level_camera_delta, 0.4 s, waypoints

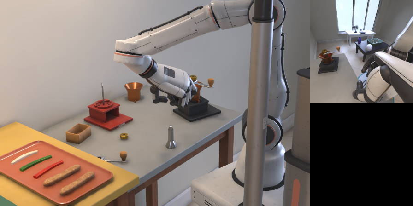R 43 696 1597, 0 91 42, 100 0 1, 18, tips 24 39 155, 24 95 156, 9 62 105, -14 57 94, -30 56 84. Camera 866, -1 40 92, 100 3 0

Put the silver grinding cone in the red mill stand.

R498555461487491499501t500500499i500501501m500500500r500500500l500500500
